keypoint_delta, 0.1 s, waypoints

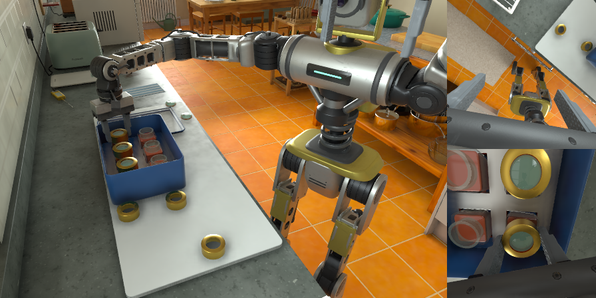R -326 519 883, 0 100 0, -78 0 -62, 53. L 206 134 499, 0 100 0, -74 0 67, 110. Base. Camera 615, 0 54 84, 100 1 0

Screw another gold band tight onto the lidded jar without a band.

R501504500507500469488499530 L499500500 B500500500
